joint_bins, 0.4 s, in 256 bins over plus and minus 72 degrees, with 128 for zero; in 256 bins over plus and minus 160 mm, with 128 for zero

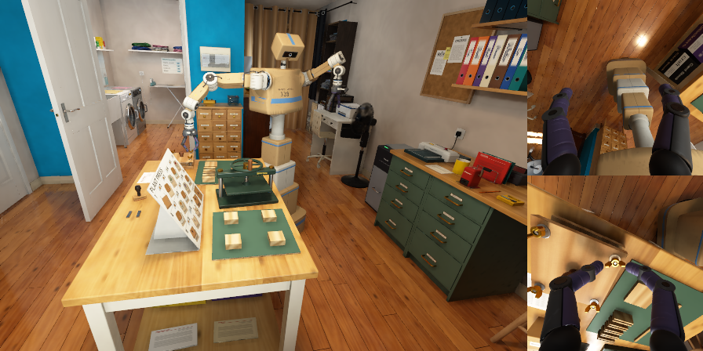R joints 88 133 -138 65 -43 21 -46, -180 -679 890, 0 0 -100, 23 97 0, 33, tips 0 -26 145, 0 24 145. L joints 124 10 -106 89 -81 33 -103, 388 128 1183, 0 0 -100, 0 -100 0, 126, tips 0 75 146, 0 -74 147. Torso joints 619. Base. Camera 1281 -1540 1464, -61 67 -41, 72 69 5

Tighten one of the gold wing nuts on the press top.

117 131 138 136 126 129 130 75 128 127 128 128 130 129 128 128 128 128 128 128 128 255 128 128 128 128 128 128 128 128 128 128
